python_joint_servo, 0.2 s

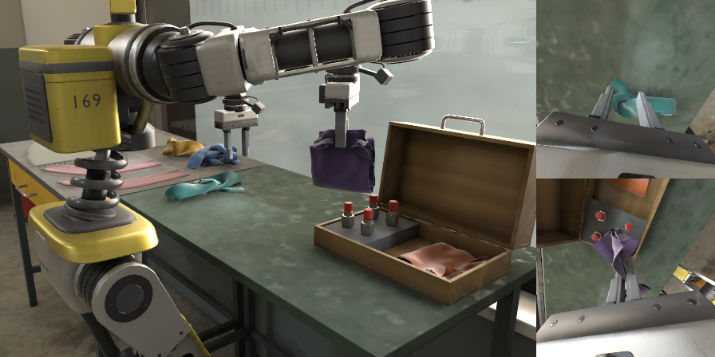R joints 104 48 -100 112 -81 88 -59, 406 -185 988, 0 0 -100, -85 -53 0, 5. L joints 89 52 -102 104 87 -78 -42, 436 232 882, 0 0 -100, -100 7 0, 40. Torso joints 402. Base. Camera -343 -896 1207, 59 76 -28, 78 -62 -1
right.servo_j([1.824, 0.844, -1.741, 1.955, -1.408, 1.528, -1.036])
right.gripper.move(0.005)
left.servo_j([1.561, 0.908, -1.774, 1.821, 1.513, -1.364, -0.726])
left.gripper.move(0.040)
torso.move(0.402)
base.move(0.000, 0.000, 0.000)

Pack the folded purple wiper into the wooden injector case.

right.servo_j([1.843, 0.918, -1.770, 1.937, -1.415, 1.529, -1.021])
right.gripper.move(0.004)
left.servo_j([1.560, 0.907, -1.775, 1.820, 1.512, -1.362, -0.725])
torso.move(0.403)
